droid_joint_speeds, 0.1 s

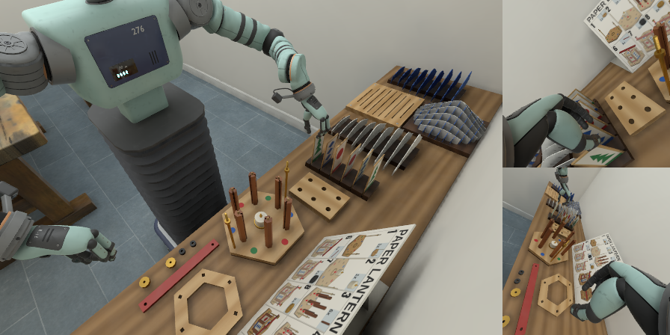R joints 68 92 -72 107 128 -51 -16, 460 -318 291, 0 0 -100, 64 77 0, 16, tips 13 20 104, 13 60 105, 5 36 62. L joints 24 57 -25 115 60 -90 77, 472 303 180, 0 0 -100, -99 -12 0, 20, tips 12 -23 104, 18 -57 105, 3 -55 105. Torso joints 329. Base. Camera 785 -234 689, -51 44 -74, 70 71 -7

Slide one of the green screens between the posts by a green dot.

[0.00, -0.01, 0.00, -0.02, 0.01, 0.00, -0.01, 0.80, 0.000, 0.000, 0.000, 0.000, 0.000, 0.000, 0.000, 0.000, 0.000, -0.32, 0.27, 0.19, -0.21, 0.10, 0.70, -0.79, 0.82, 0.000, 0.000, 0.000, 0.000, 0.000, 0.000, 0.000, 0.013, 0.002, 0.000, 0.000, 0.000, 0.00]
